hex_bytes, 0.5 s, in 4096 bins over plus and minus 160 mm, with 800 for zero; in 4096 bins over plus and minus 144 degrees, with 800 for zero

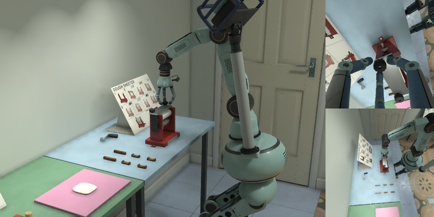R 9 636 2156, 1 100 0, 11 0 -99, 38, tips 0 -27 146, 24 13 146, -23 13 147. Base. Camera 835, 0 30 95, 100 1 0

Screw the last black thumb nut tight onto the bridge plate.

8008008007FD7FC5D3BB9800800800800800800800800800800800800
